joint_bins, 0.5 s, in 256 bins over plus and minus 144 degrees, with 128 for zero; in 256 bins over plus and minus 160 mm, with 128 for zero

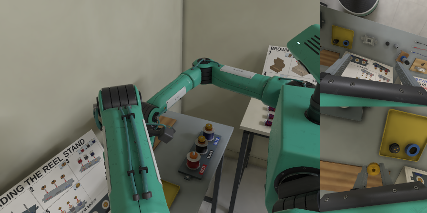R joints 89 23 -94 97 -92 85 -121, 574 -36 906, 1 1 -100, -26 97 1, 29. L joints 136 57 -110 114 120 -99 55, 465 286 1168, 0 0 -100, 0 100 0, 110. Torso joints 587. Base. Camera 228 643 1644, 33 -77 -55, -93 -37 -3

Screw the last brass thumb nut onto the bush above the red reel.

129 139 129 148 128 129 144 38 128 128 128 128 128 128 128 255 128 128 128 128
